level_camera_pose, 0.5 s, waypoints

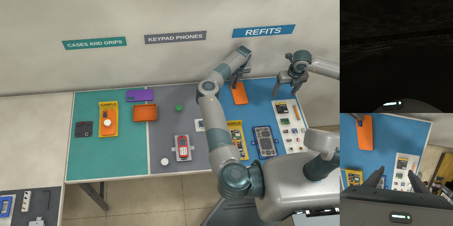R 551 1260 843, 0 100 0, 100 0 7, 88. L 338 1394 1014, -1 100 5, 99 0 12, 15. Base. Camera 1418, -2 86 50, 100 2 0
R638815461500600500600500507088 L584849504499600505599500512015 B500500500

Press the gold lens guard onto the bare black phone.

L584850504499600505599500512000
